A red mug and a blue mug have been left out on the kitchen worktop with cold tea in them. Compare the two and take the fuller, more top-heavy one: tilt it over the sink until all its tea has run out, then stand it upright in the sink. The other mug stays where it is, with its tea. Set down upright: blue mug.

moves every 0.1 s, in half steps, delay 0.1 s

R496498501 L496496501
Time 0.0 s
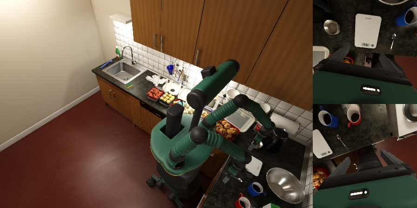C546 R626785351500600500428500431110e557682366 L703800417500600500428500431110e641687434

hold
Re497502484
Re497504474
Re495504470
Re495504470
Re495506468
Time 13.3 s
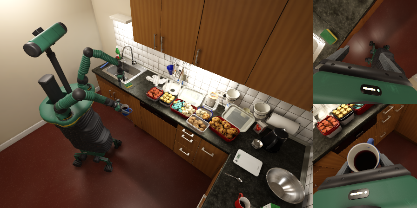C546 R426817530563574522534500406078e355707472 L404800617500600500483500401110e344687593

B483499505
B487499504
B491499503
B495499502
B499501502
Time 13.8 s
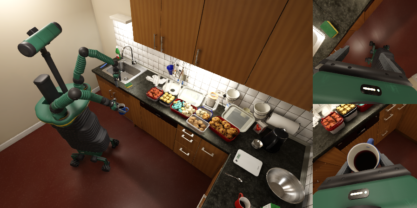C546 R418817533563574524535500406078e347707474 L394800619500600500485500401110e334687595

B502506507
B505513515
B507521525
B509529534
B511537542
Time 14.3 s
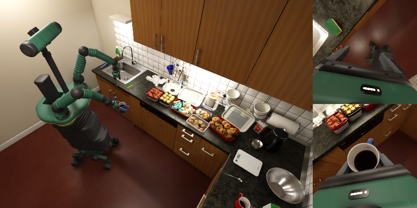C546 R419817539562574526538501408078e352707482 L392799624500600501489501401110e334687602

B513543550
B515549557
B516554563
B517558568
B517561573
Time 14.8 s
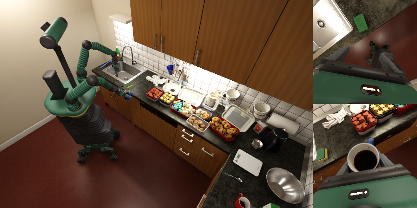C546 R425818595555574538557500418078e371707522 L381800673500600500510500400110e329687636

B518564576
B519567578
B519568579
B518568579
B518566577
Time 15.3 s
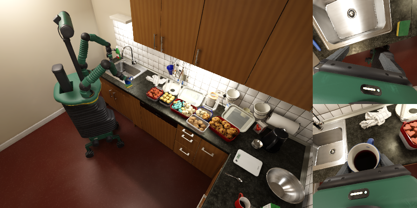C546 R415818669542574552578500438078e384707583 L351800731500600500538500407110e311687680

B518564575
B517561572
B516557567
B515552561
B514546555
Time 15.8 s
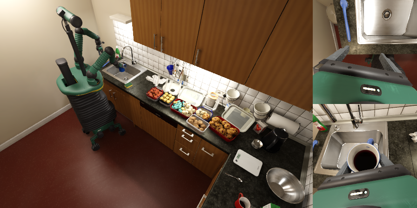C546 R384818736526574562592500462078e379707643 L305800777500600500562499422110e281686716

B512540548
B511534540
B509527531
B506519522
B503511513
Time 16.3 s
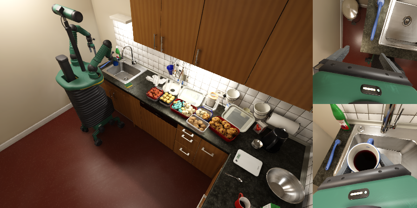C546 R358818769516574565597500477078e368707678 L274800797500600500574499433110e259686734

hold
hold
hold
hold
hold
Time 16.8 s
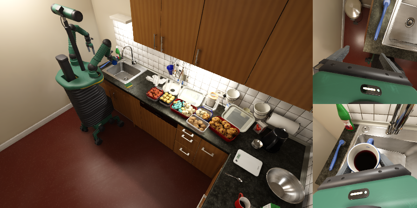C546 R353817774513574566598500480078e366707682 L268800799500600500576500435110e256686735

hold
hold
hold
hold
hold
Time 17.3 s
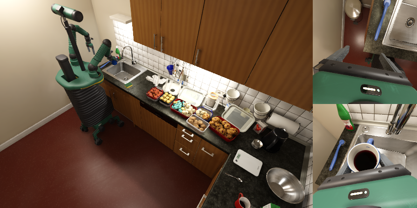C546 R352818775513574566598500480078e365707683 L267800800500600500576500435110e256687736

R509494489500506500500 L501496496
R516496483500512500500
R529502473500522500500
R541512463500532500500
R554526455495536497500
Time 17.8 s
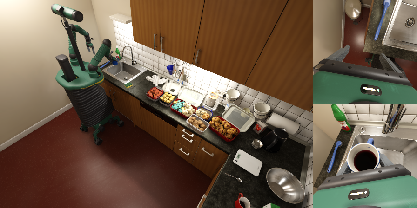C546 R356818772519574564596500472078e366707683 L267800800500600500576500435110e256687736

R560538449490534495500
R564546448481524491500
R562552449472512491500
R561556453468498489500
R558558456467488487500
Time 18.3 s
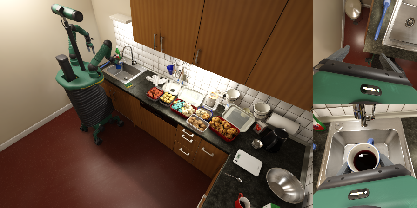C546 R370828762536579550587492451078e366711686 L267800800500600500576500435110e256687736

R557560460466482485500
R555558467466474485500
R548546480468464484500
R539530491472458483500
R527514500475454480500
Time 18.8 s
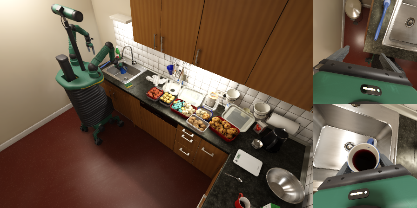C546 R386846752540586530591466475078e367719692 L267800800500600500576500435110e256687736

R519504507477452480500
R515500510479454479500
R512498513481456478500
R512498513485460477500
R510498514487462477500
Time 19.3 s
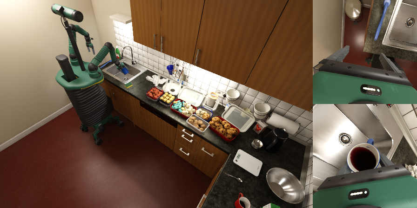C546 R392849755543585530584450521078e364722697 L267800800500600500576500435110e256687736

R506500513487466477500
R505498511489470476500
R503492512491472476500
R503486510492472473500
R500482508493474471500
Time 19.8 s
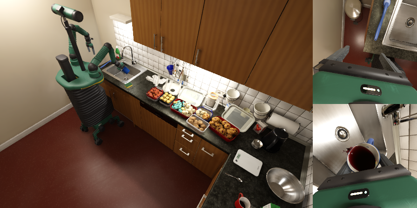C546 R394850759551579535561438550078e360726701 L267800800500600500576500435110e256687736

R500482508493476471500
R498482509495478468500
R496480509497480468500
R494480508496482466500
R493482506496484466500
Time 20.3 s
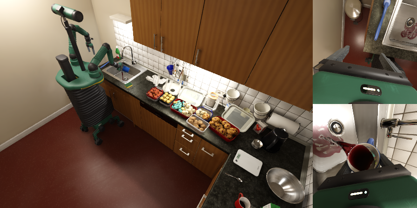C546 R394847762562565543530429564078e353729706 L267800800500600500576500435110e256687736

R493482504500486465500
R492482502499488463500
R492480500501490462500
R490478501501490462500e482548518
R488478501502492464500e497546511
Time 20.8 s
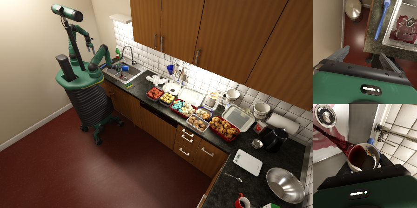C546 R393843764574544551498426567078e343737712 L267800800500600500576500435110e256687736

R489480499501494468500e502544508
R491484498503496476500e504538505
R495488497503498482500e503526503
Re501514502
hold
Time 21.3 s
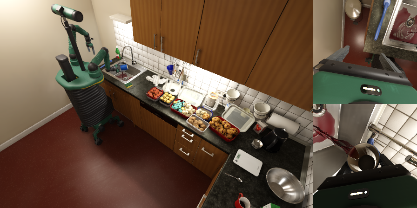C546 R390840765580523555476428565078e343747714 L267800800500600500576500435110e256687736

hold
hold
hold
hold
R503496497506504505500
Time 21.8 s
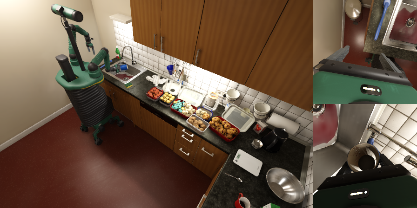C546 R390840765580523555475428565078e343747714 L267800800500600500576500435110e256687736

R508498498512510511500
R514502498523518520500
R518506499531524528500
R525508499538528537500
R525508501541530540500e546498485
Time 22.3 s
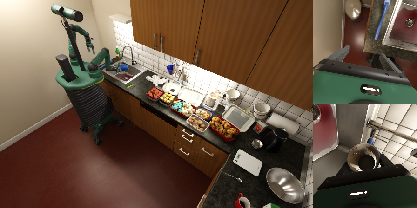C546 R393841765583526549493417556078e347748713 L267800800500600500576500435110e256687736

R525508501541532540500e549498482
R525510501541534542500
R525510501543534541500
R526510503543532540500
R524512503541532540500
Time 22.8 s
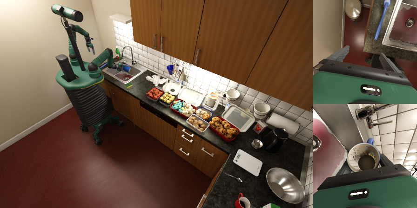C546 R399844766583541536538409517078e358747708 L267800800500600500576500435110e256687736

R526512503541532542500
R526514503541532542500
R524516505543532540500e549510469
R524520505543534540500e551520466
R524522505541532540500e548520465
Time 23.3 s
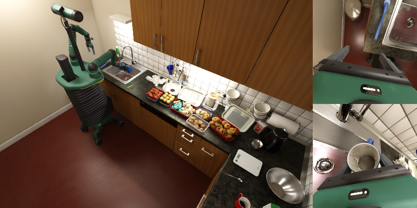C546 R406849768575559531566432469078e370747701 L267800800500600500576500435110e256687736

R522526504541532540500
R518530505543532540500
R516538506543532541500
R514546504541530540500
R509564502532524530500
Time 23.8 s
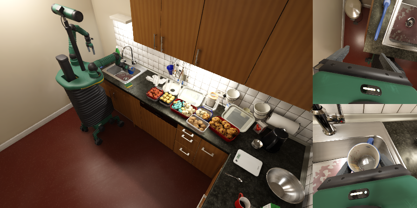C546 R412858770561571535568477430078e381753692 L267800800500600500576500435110e256687736

R504582501520516519500
R499592498
R497590497502500501500
R495576497
R495560497
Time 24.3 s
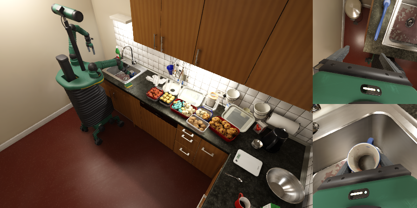C546 R414880771554574540559500420078e381772690 L267800800500600500576500435110e256687736

R495544497
R496534495
R497526497
R497522497
R499516496
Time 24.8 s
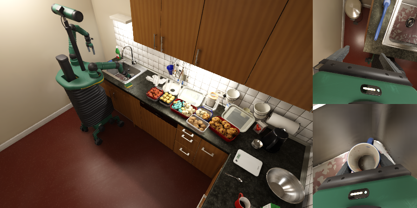C546 R413892771554574540560500420078e376783691 L267800800500600500576500435110e256687736

R499510496
R497508497
hold
R497508497501500502500
hold
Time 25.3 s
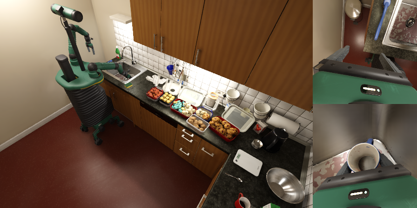C546 R414894771554574540560499420078e374785692 L267800800500600500576500435110e256687736

hold
R497510497501500502533
hold
hold
hold
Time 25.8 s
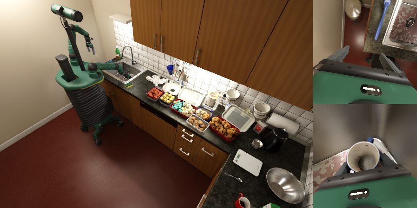C546 R413896771554574540560499420093e373786692 L267800800500600500576500435110e256687737

hold
hold
R499488496
R497476497
R494454493e529464492
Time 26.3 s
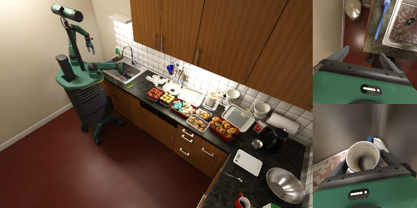C546 R413895771554574540560500420110e374786692 L267800800500600500576500435110e256687736

R491428490
R485406486
R480396483
R475392478
R469392474
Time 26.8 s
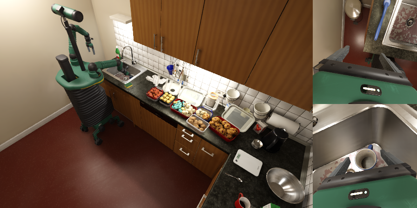C546 R411880769554574540560500420110e383769688 L267800800500600500576500435110e256687736

R464396471
R459398468
R457404467
R459410468e503428476
R467426472e502446479
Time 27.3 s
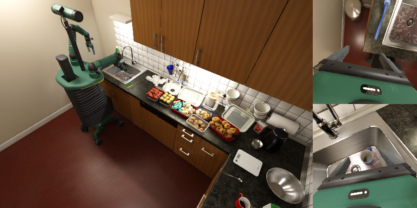C546 R401851762554574541560500420110e388745683 L267800800500600500576500435110e256687736

R477448480
R488470487
R494486495
hold
hold
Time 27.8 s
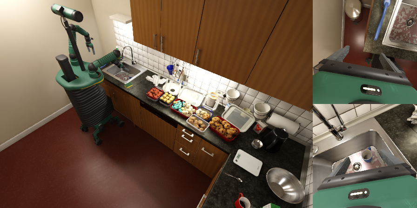C546 R395839757554574540560500420110e388736679 L267800800500600500576500435110e256687736

hold
hold
hold
hold
R498498499
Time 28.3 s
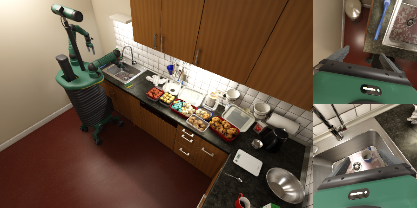C546 R395839758554574540560500420110e388736680 L267800800500600500576500435110e256687736

hold
hold
hold
hold
hold
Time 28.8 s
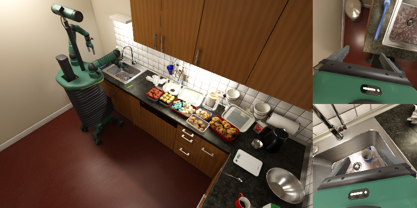C546 R395839758554574540560500420110e388736680 L267800800500600500576500435110e256687736

hold
hold
hold
hold
hold
